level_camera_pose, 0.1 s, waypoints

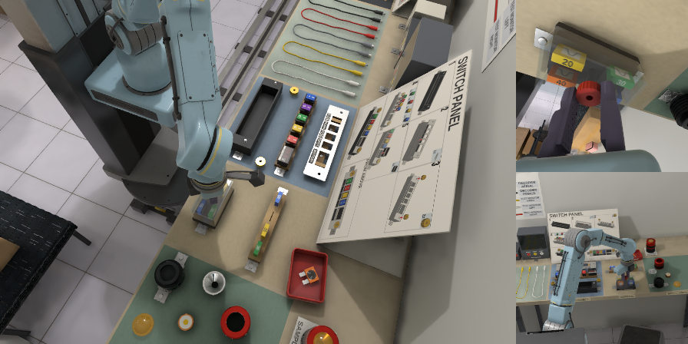R -67 643 290, 0 100 0, 26 0 -97, 23. Camera 715, 4 88 48, 100 -4 0
R483661322500600500526500403023

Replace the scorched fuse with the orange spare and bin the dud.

R481661322500600500457500410019
